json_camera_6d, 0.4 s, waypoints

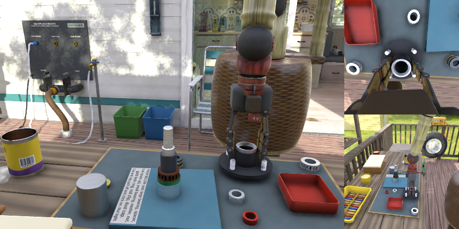R 192 99 726, 1 94 33, -100 -1 7, 60. Camera 400, -1 -94 -34
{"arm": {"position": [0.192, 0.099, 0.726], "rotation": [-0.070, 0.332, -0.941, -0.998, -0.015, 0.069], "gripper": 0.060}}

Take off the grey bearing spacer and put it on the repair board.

{"arm": {"position": [0.192, 0.099, 0.726], "rotation": [-0.070, 0.334, -0.940, -0.998, -0.017, 0.068], "gripper": 0.072}}
